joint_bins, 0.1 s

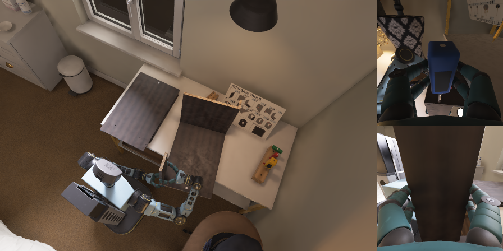R joints 27 59 16 109 -16 93 -131, 294 -244 907, -31 95 0, 95 31 0, 103, tips 19 -59 131, 19 60 132, -19 60 132, -19 -59 131. L joints 9 10 -70 101 1 12 -77, 289 -231 572, 28 -92 26, 96 28 -3, 34, tips 19 27 131, 19 -24 129, -19 -24 129, -19 27 132. Torso joints 301. Base. Camera 21 -468 2448, 37 17 -91, 57 -82 8

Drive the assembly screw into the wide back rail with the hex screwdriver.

128 128 128 128 128 128 128 201 128 128 128 128 128 128 128 128 128 128 128 128 128 128 128 130 128 126 128 44 128 128 128 128 128 128 128 128 128 128 128 128 128 128 128 128
